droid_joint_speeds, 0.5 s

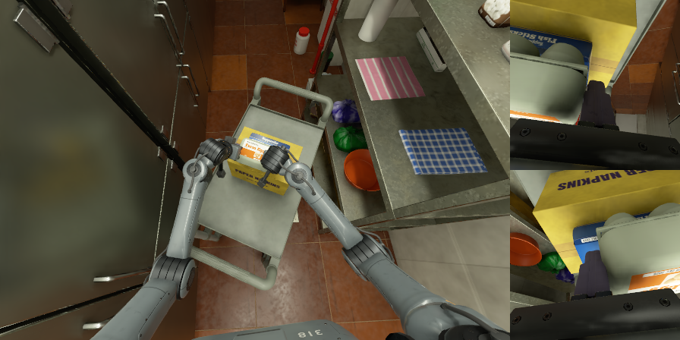R joints 16 12 -32 98 -16 -92 76, 522 -128 1161, 36 -16 -92, 47 88 3, 0. L joints 18 -4 -14 82 -26 -64 12, 606 22 1163, 48 -32 -82, 51 86 -3, 0. Torso joints 770. Base. Camera 216 -7 1878, 37 -4 -93, -12 -99 0

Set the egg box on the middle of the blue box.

[0.08, 0.00, 0.24, -0.28, -0.06, 0.23, -0.22, 1.00, 0.36, -0.12, -0.21, -0.64, 0.28, 0.26, -0.03, 0.99, 0.000, 0.000, 0.000, 0.000]
